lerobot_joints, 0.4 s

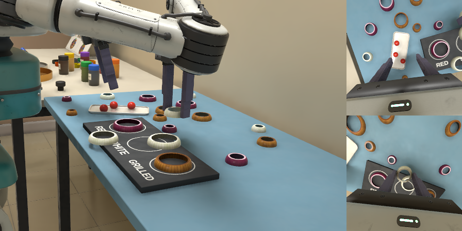R joints 73 39 -70 106 80 -102 58, 445 -168 80, 1 0 -100, 9 -100 0, 57. L joints 71 36 -69 127 69 -101 68, 399 101 100, 25 -8 -97, -28 -96 1, 85. Torso joints 380. Camera -146 -954 361, 57 77 -29, 81 -58 5
{"right_j1.pos": 73.4, "right_j2.pos": 39.2, "right_j3.pos": -70.1, "right_j4.pos": 105.8, "right_j5.pos": 79.7, "right_j6.pos": -101.9, "right_j7.pos": 57.9, "right_grip.pos": 44, "left_j1.pos": 71.3, "left_j2.pos": 36.0, "left_j3.pos": -69.2, "left_j4.pos": 126.7, "left_j5.pos": 69.0, "left_j6.pos": -100.7, "left_j7.pos": 67.7, "left_grip.pos": 66, "t1.pos": 380.2}

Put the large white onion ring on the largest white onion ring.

{"right_j1.pos": 71.1, "right_j2.pos": 45.7, "right_j3.pos": -69.3, "right_j4.pos": 118.5, "right_j5.pos": 81.8, "right_j6.pos": -102.3, "right_j7.pos": 64.2, "right_grip.pos": 44, "left_j1.pos": 69.5, "left_j2.pos": 50.5, "left_j3.pos": -64.3, "left_j4.pos": 122.1, "left_j5.pos": 76.4, "left_j6.pos": -100.4, "left_j7.pos": 59.6, "left_grip.pos": 66, "t1.pos": 380.5}
